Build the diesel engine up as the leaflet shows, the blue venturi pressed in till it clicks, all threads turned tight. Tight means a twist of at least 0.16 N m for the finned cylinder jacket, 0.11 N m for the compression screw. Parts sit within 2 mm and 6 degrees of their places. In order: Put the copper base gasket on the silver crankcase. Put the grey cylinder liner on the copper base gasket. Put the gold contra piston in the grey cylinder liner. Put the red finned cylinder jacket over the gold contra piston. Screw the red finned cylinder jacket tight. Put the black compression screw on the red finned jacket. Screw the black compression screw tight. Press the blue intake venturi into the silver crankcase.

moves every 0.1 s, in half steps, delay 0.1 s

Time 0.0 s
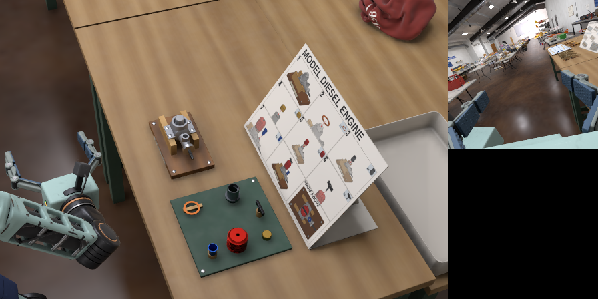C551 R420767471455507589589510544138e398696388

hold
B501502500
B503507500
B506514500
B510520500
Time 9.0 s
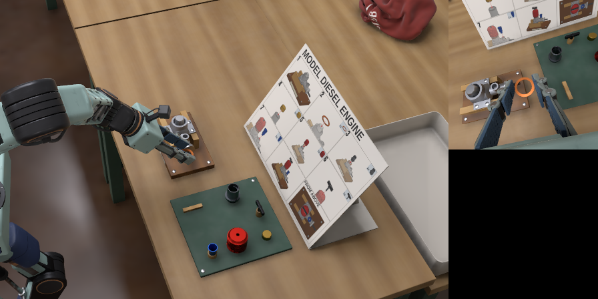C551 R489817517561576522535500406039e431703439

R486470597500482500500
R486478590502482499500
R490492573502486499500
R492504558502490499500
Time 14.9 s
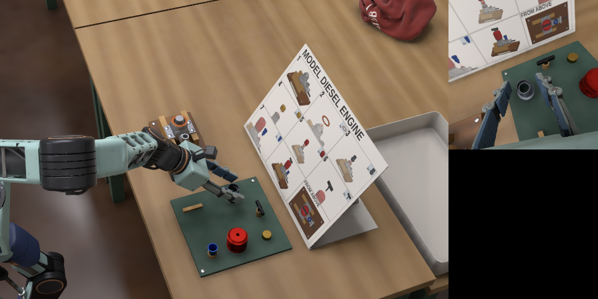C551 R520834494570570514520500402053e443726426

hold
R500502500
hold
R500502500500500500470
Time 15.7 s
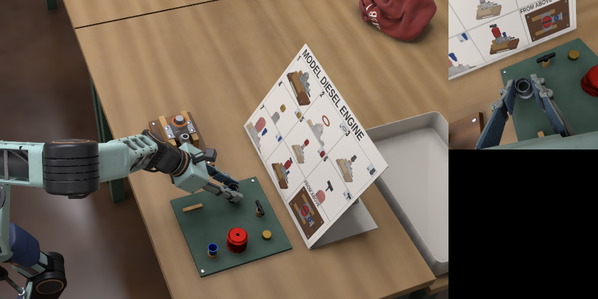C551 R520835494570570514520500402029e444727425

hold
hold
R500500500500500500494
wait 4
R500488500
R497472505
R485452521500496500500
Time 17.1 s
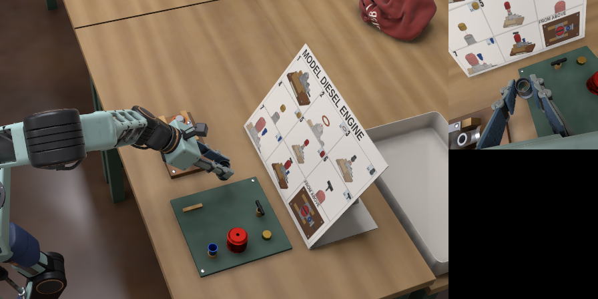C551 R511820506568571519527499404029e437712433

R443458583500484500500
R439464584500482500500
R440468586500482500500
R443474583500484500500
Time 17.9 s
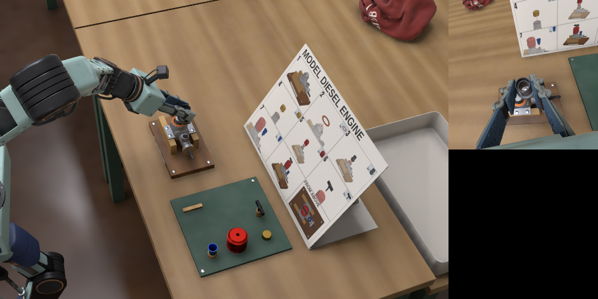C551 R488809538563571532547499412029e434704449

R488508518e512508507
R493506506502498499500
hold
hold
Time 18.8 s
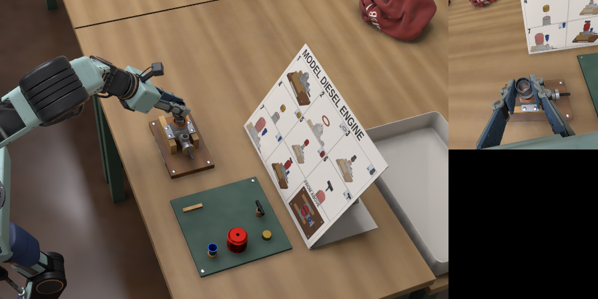C551 R486811540562571534549499413029e437706449

R500512500
R500512500
R498512501
R500510500
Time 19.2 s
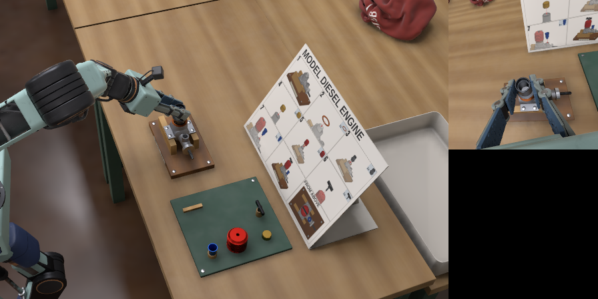C551 R486814541562571534549499413029e439708450

R500508500
hold
R500502500
hold
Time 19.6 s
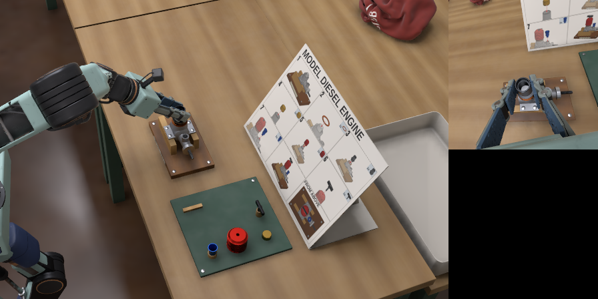C551 R486815541562571534549499413029e440709450

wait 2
R500504500
R500508500
R500510500
R500508500
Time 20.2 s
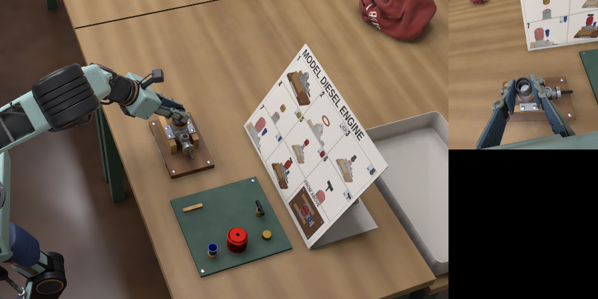C551 R486816541562571534549499413029e442710450

R500506500
R500504500500500500515
hold
hold
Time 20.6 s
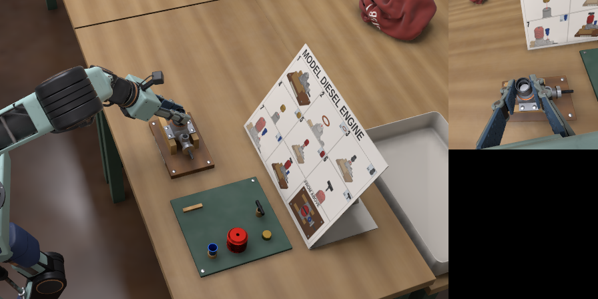C551 R486817541562571534549499413032e442711450

hold
hold
hold
R498488501
R499472498
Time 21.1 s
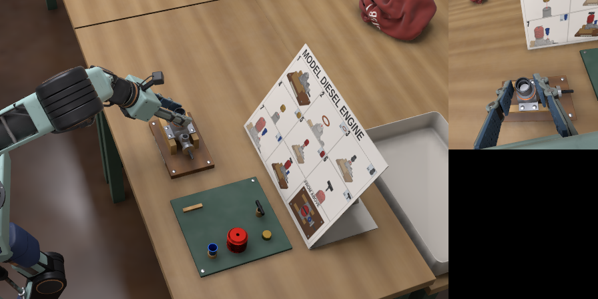C551 R486817541562571534549499413044e442710450

R506450490
R515432479500502500500
R530430457500504500500
R542438439500506500500e426452470
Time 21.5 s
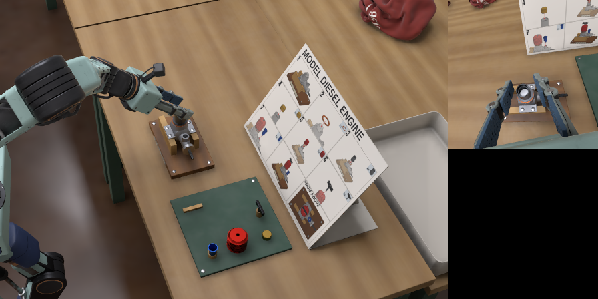C551 R488806537562571533548499412044e429699447

R553454426500508500500e440468466
R557466417499508498500e453478469
R560480412499508498500
R560492412499510498500
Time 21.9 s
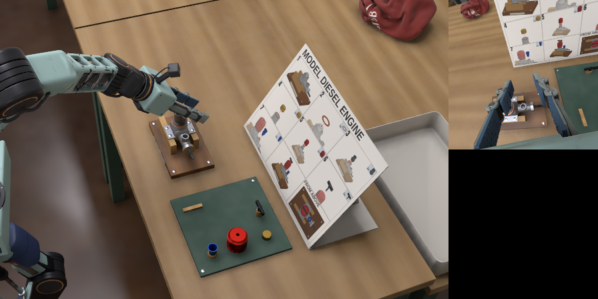C551 R498797523564570530544499410044e419694442

R562502414501510498500
R562510412501510498500
R558516413499508498500
R557522417499508498500
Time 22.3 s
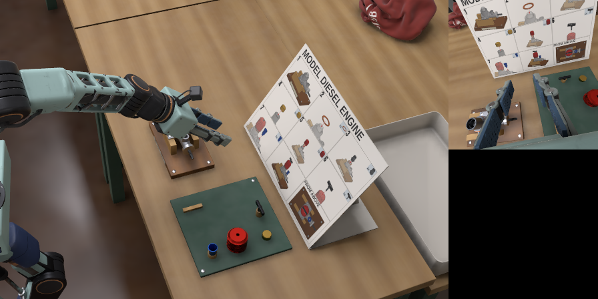C551 R513797502567569526537499407044e418696433

R559530416499510498500e522540451
R557536417501510498500
R554544420501508498500
R549550425499508498500
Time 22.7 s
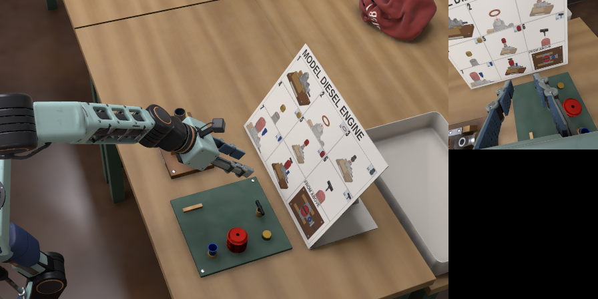C551 R525804484569569522531499405044e423706422

R548562430499508498500
R543570435501508498500
R534574450
R525574462499504498500
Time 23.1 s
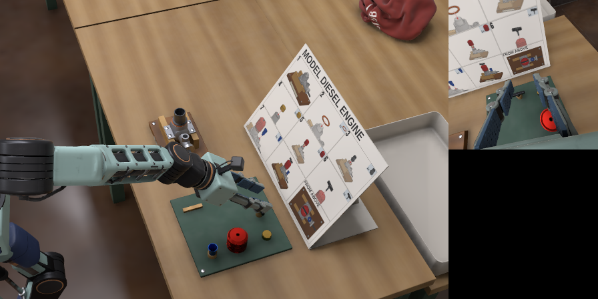C551 R535818470571568519526500403044e430721412

R515568478
R507556488
R503538495500502500500
R501524498
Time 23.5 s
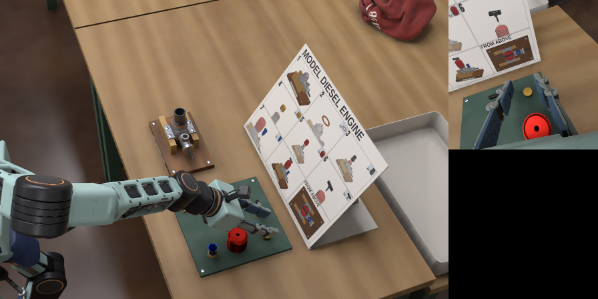C551 R538830466572567518525499403044e434732407

hold
hold
hold
hold
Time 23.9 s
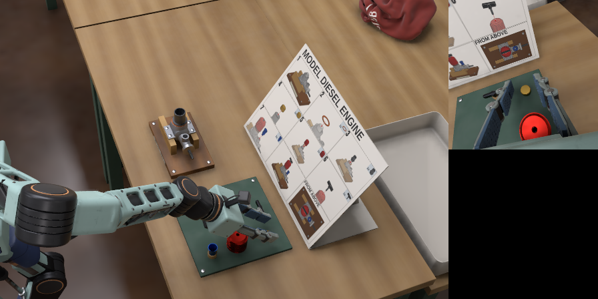C551 R538833465572568518524499403044e434735407

R499508502
R499514502
R501518502
R500518500
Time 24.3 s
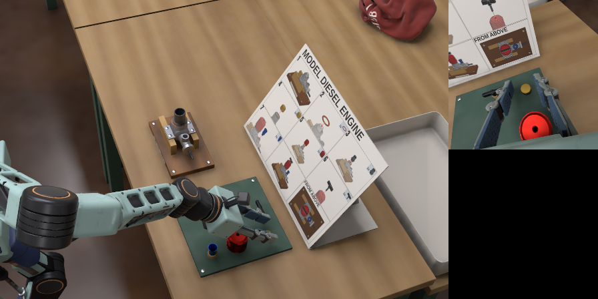C551 R538836466572568518525499403044e435737406

R500512500
R499506498499500498500
hold
R500502500
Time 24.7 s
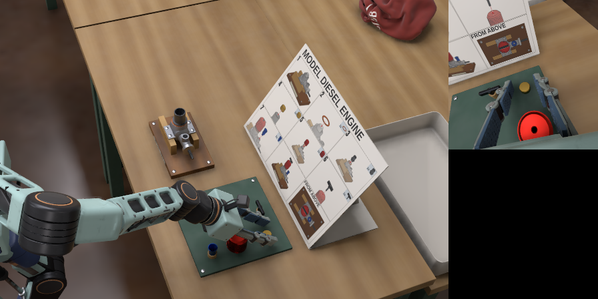C551 R538838466572567518525499403044e435740405

hold
R500500500500500500473
R500500500
hold
hold
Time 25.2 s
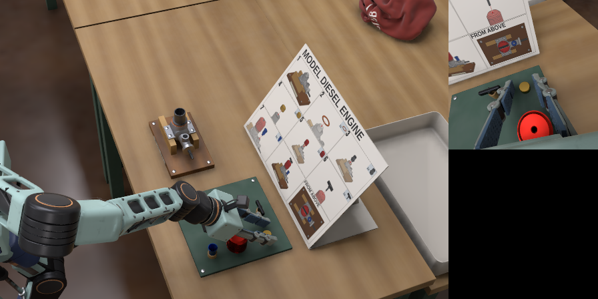C551 R538838466572567518525499403029e436740405

hold
hold
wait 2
R500488500
R497472505
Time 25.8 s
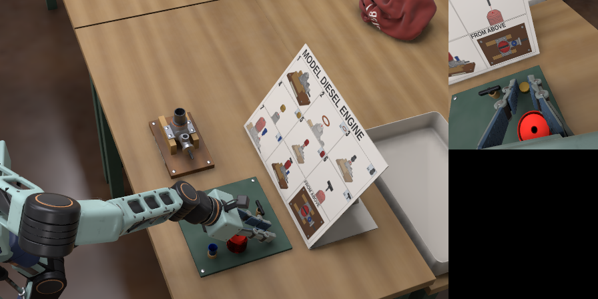C551 R538837466572567518525499403022e435739405

R487450520501498502500
R475436538501496502500
R461432556500494500500
R452442570498494501500
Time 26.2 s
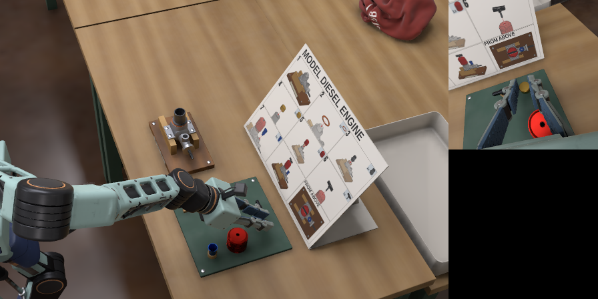C551 R534826471571567519526499404022e432727409

R445448581499492502500
R444456585501492502500e491458527
R442464585500490500500
R440466586500490500500
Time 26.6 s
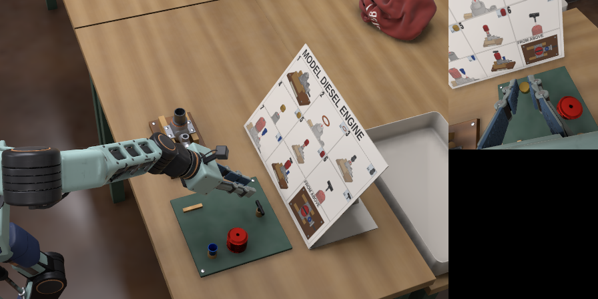C551 R522816488570568522532499405022e430717416

R440470588501490502500
R441472590501490502500
R439476590502492499500
R438480586502492499500
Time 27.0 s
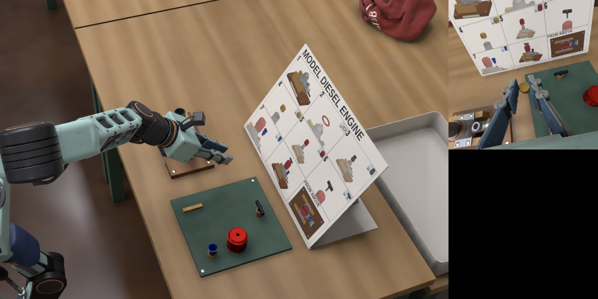C551 R509810507568568527538499408022e431711424

R436482589500490500500e515486542
R440484588500490500500e518488545
R444488585500492500500e519492549
R445492576500492500500e518494547
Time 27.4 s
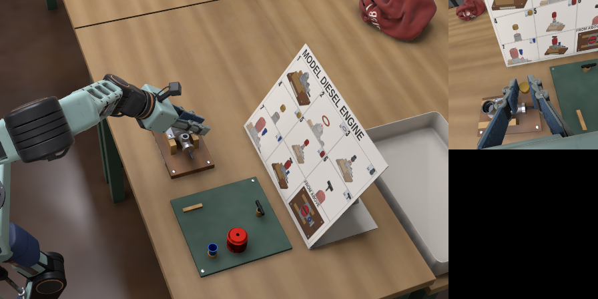C551 R496806526566568532544499410022e434708435

R451496566501492502500
R464500553502494501500
R478506533502496499500
R488508518
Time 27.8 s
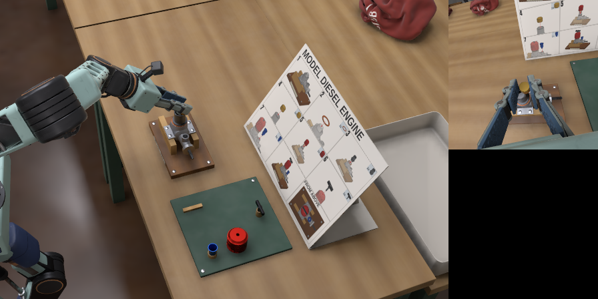C551 R487805539565568535548499412022e438709443

R496504507500498500500
hold
hold
hold
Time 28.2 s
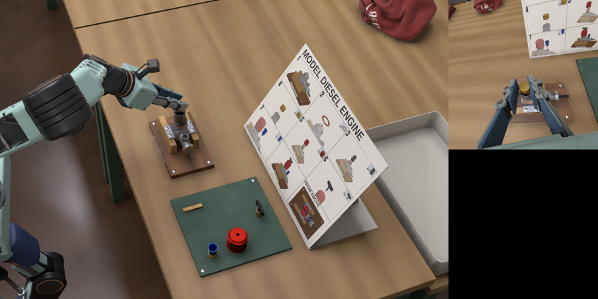C551 R486806540564568536549499413022e439709443

R500504500
R499508498
R499512498
R499514498
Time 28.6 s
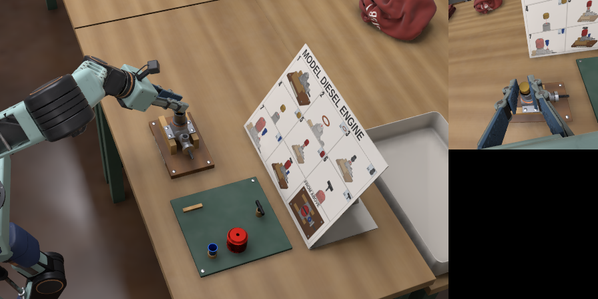C551 R486808540564568536549499413022e440710443

R500514500
R500512500
R500510500
R500506500
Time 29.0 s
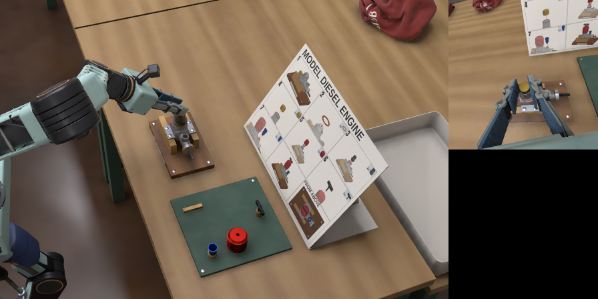C551 R486810540564568536549499413022e441712443

R500504500
hold
hold
hold
R500500500500500500514
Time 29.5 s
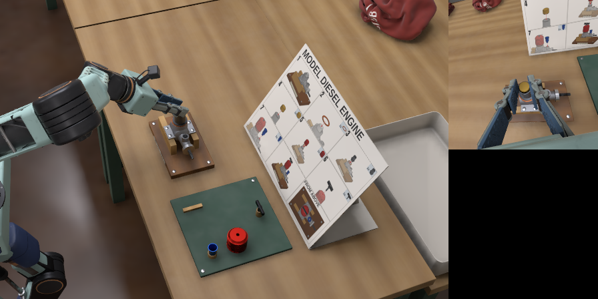C551 R486811540564568536549499413022e442713444

hold
hold
hold
hold
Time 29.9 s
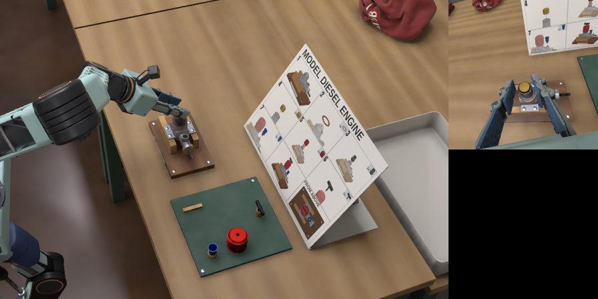C551 R486811540564568536549499413036e442713444

hold
R501488496498500501500
R505476488494498502532
R517472461485490506500
R530478432476484510500e427442474
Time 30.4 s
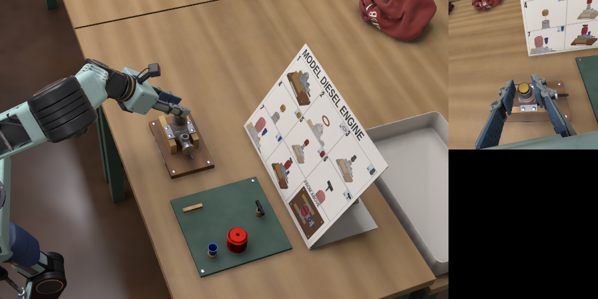C551 R486808538563570534551497414038e435706442

R537490418472480513500
R538502418472478513500e442456499
R541508419474476511500e470482487
R540510417474476513500e505524449
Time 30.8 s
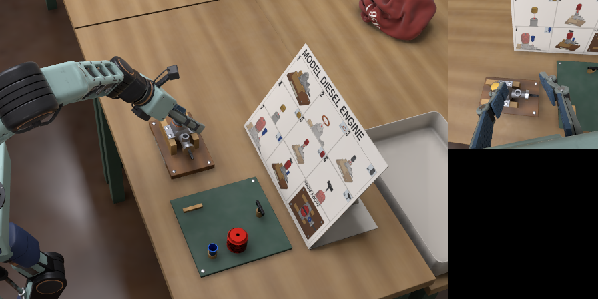C551 R494806521552581528563486424068e424698439

R539516413473476515500e527552429
R542522406472472518500e531564430
R542526400472468520500e533570438
R544528398474468519500e534570450
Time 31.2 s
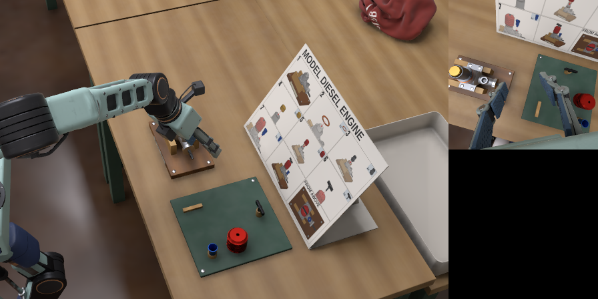C551 R503810502537591520579481441068e430711424

R544530400474468519500
R545532402474466521500
R543534404479466522500
R539536405481468522500
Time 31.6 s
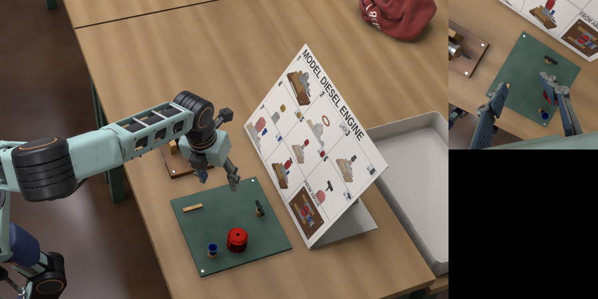C551 R513816481518598510593487465068e438725418

R537536414482472519500
R531532430486476516500
R524526450488482511500
R514520467493488506500
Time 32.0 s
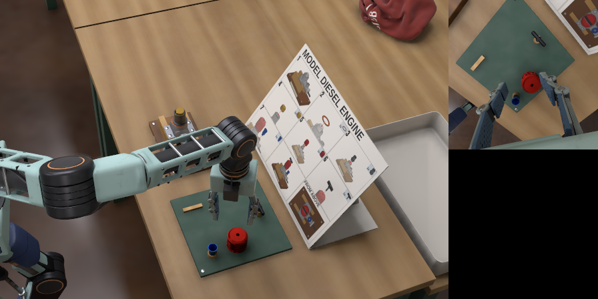C551 R520823463502600502599498485068e445735420

R509514485497494503500
R502508493
R501502498498500499500
R500500500
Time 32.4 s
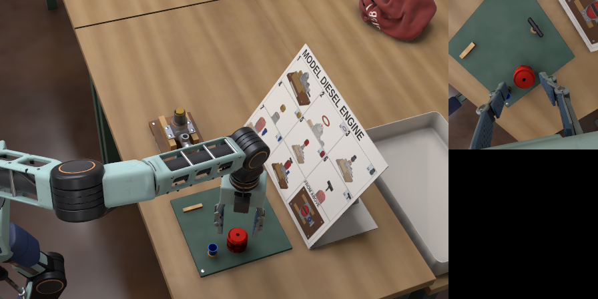C551 R522826460499600500599501490068e446737421

hold
R500504500
R502514499
R502526501501500498500
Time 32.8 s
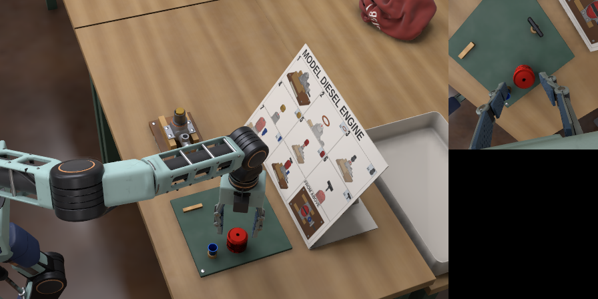C551 R522826460500600499599500490068e447737421

R502534501
R500534500
R500524500
R500514500
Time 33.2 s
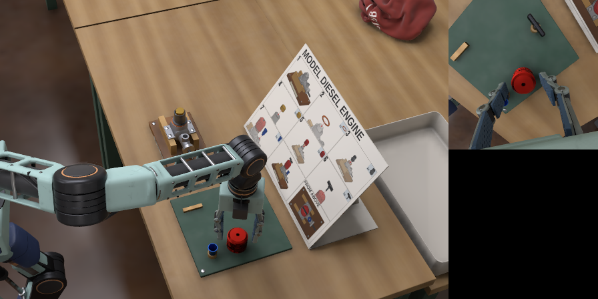C551 R522832460501600500599499490068e447740420

hold
hold
R500500500500500500468
hold
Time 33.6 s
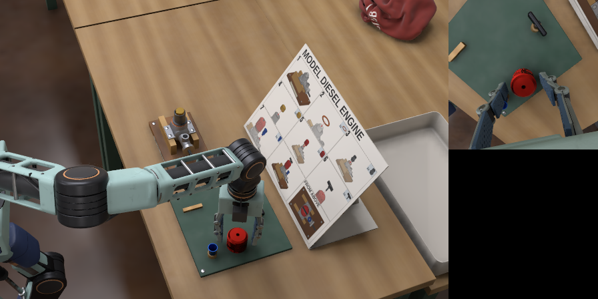C551 R522834460501600500599499490068e448741420

hold
hold
hold
hold
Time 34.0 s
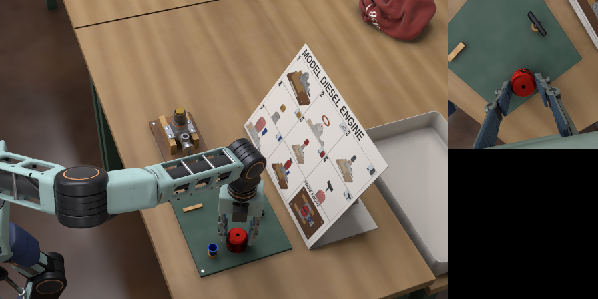C551 R522834460501600500599499490048e448741420

hold
hold
R499488502500498500500
R496476509500492500500
R489462528500472500500
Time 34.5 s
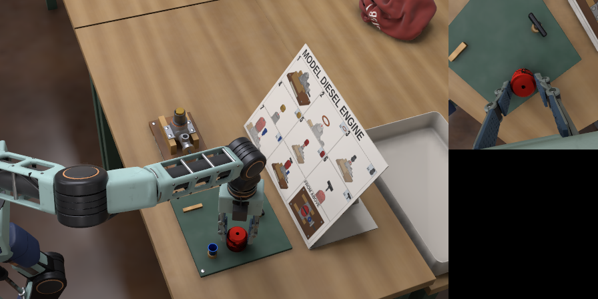C551 R522832461501600500600499492048e447739420

R478452551500448500500
R469448572498430501500e502482514
R463450582498420501500
R463452588501412502500
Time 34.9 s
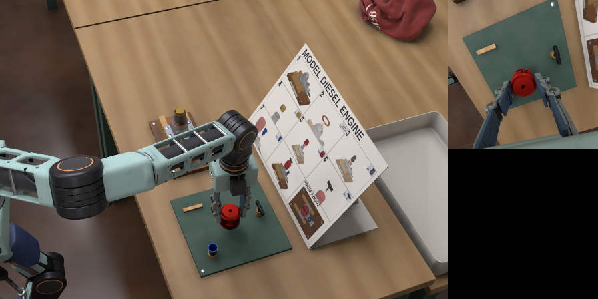C551 R516821475502600499592499540048e447735423

R463454588501412502500
R463458588501414502500
R460460591500410500500
R460462591500410500500
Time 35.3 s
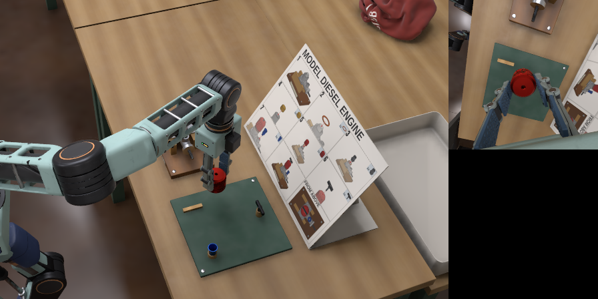C551 R509813492501600500555500584048e448733427

R460462591499410502500e521506542
R462464591499410502500
R460468593500408500500
R460470593500408500500
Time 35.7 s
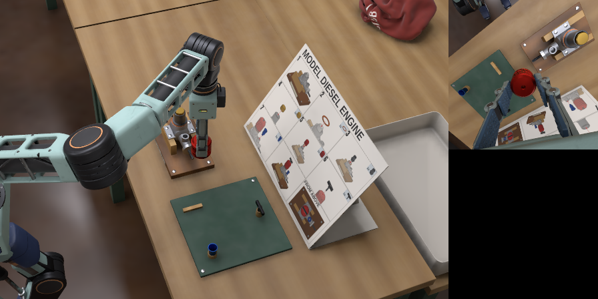C551 R499804514501600499481501598048e453733439

R458472594501406502500
R462478591501410502500
R465484579500420500500
R470492568500432500500
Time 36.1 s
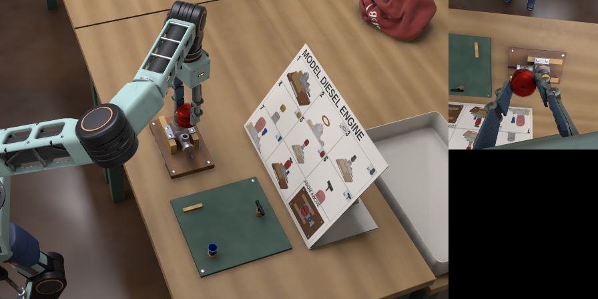C551 R490799533500600499424501565048e457734452

R478504551500448500500e512518536
R486510533502466499500
R494512516502484499500
hold
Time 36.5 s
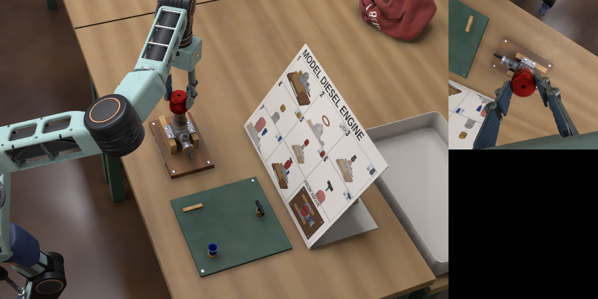C551 R487801541501600499410501543048e459737458

hold
hold
hold
R501504502
R503508505
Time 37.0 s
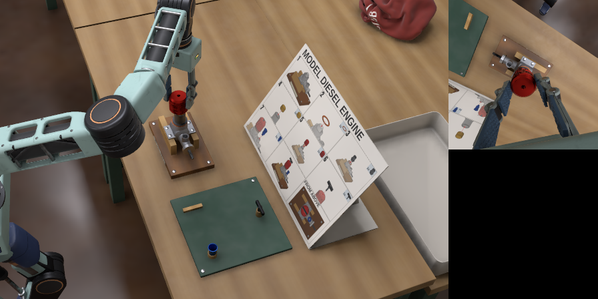C551 R487801541501600500409501542048e459738458

R503514505
R501518502
R500522500
R499524498
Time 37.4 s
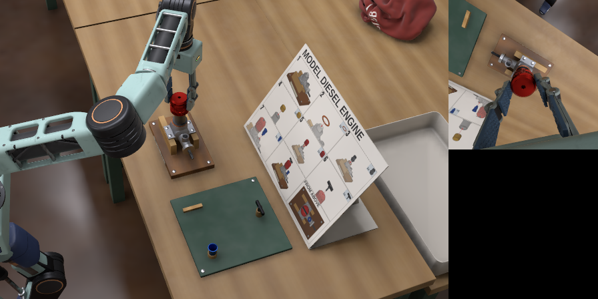C551 R487805542501600500409501542048e460739459

R500524500
R500522500
R500516500
R500514500
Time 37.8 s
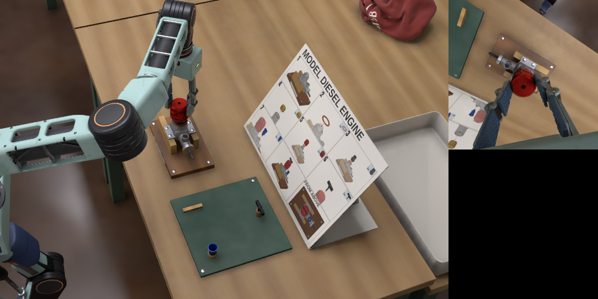C551 R487810542501600500409501542048e460741458

R500510500
R500506500
hold
R500502500
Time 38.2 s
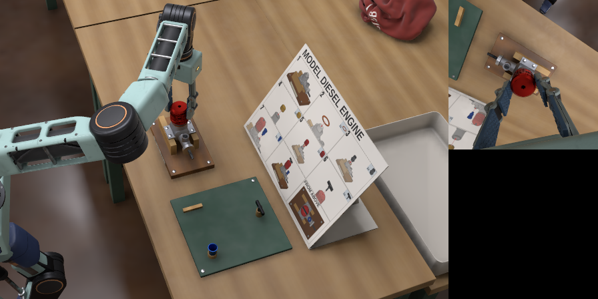C551 R487811542501600500409501542048e461742458

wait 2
R500502500500534500500
R501502502500572500500
R501502502500596500500e495486503
R501502502500604500500
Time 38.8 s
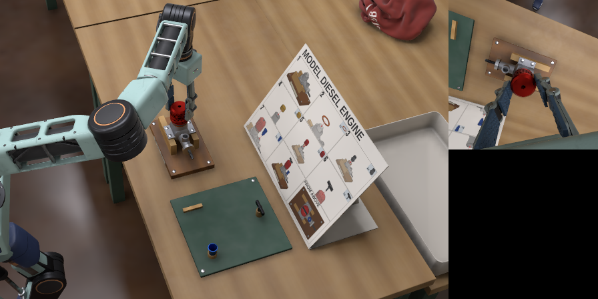C551 R487811542501600500430501571048e460740459

R501502502500610500500
R501502502500610500500
R501502502500608500500
R501502502500610500500e491478504
